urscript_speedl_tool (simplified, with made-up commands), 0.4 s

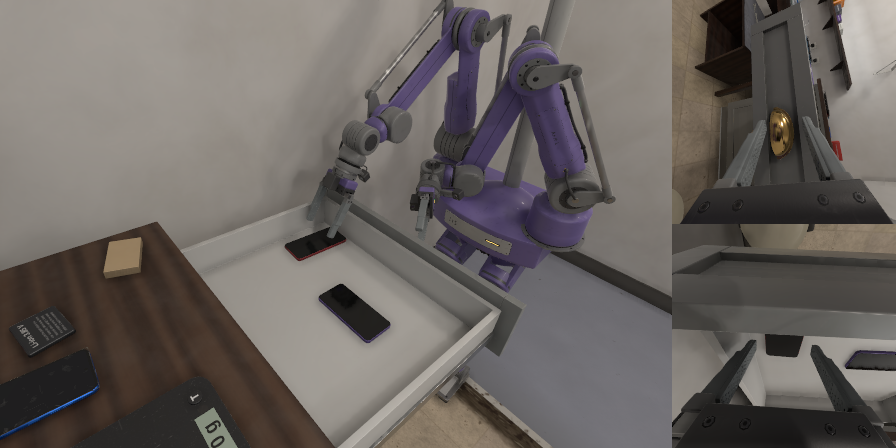R -6 540 788, -36 89 -28, 61 0 -79, 80. L 242 534 753, -27 26 -93, -24 -95 -20, 52. Camera 598, 3 56 83, 100 -6 0

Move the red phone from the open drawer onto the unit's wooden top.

right: speedl(in_tool([0.010, -0.001, 0.019, 0.00, -0.01, 0.00]), a=5)
right: rq_move(0)
left: speedl(in_tool([0.000, 0.000, 0.000, 0.00, 0.00, 0.00]), a=5)
left: rq_move(88)
